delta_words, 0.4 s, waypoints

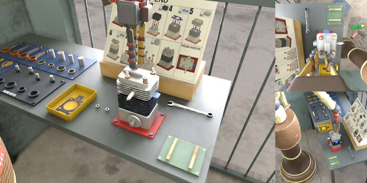R -12 317 558, 0 100 0, -42 0 -91, 20. Camera 542, -1 62 78, 100 1 0

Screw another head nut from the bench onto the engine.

R right 0 ccw 56
